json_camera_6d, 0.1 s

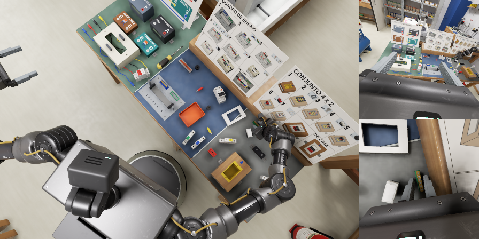R 421 30 1321, -5 -20 98, 76 -65 -9, 24. L -558 -211 885, 77 -49 40, 59 79 -17, 110. Base. Camera 2184, 0 -21 -98
{"right": {"position": [0.421, 0.030, 1.321], "rotation": [-0.649, -0.738, -0.183, 0.759, -0.646, -0.087], "gripper": 0.024}, "left": {"position": [-0.558, -0.211, 0.885], "rotation": [0.234, -0.370, -0.899, 0.591, 0.788, -0.170], "gripper": 0.110}, "base": [0.000, 0.000, 0.000]}

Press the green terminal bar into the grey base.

{"right": {"position": [0.421, 0.030, 1.321], "rotation": [-0.650, -0.738, -0.182, 0.758, -0.645, -0.090], "gripper": 0.024}, "left": {"position": [-0.558, -0.211, 0.885], "rotation": [0.234, -0.369, -0.899, 0.591, 0.788, -0.170], "gripper": 0.110}, "base": [0.000, 0.000, 0.000]}
